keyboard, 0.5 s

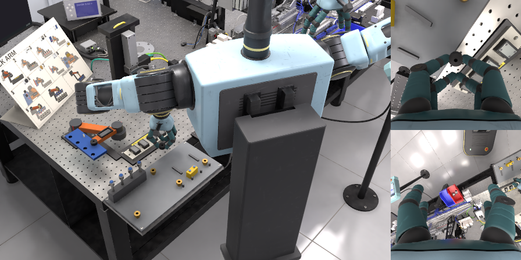R 397 684 1222, 0 100 0, -95 0 -30, 112, tips 19 -66 131, 19 66 131, -19 66 131, -19 -66 131. L -123 1124 1193, 0 100 0, -98 0 18, 17, tips 19 17 130, 19 -17 131, -19 -5 127, -19 6 127. Base. Camera 1180, 0 67 75, 100 0 0

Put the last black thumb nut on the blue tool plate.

R> a1 L> a88 r47 s2 q20 x15
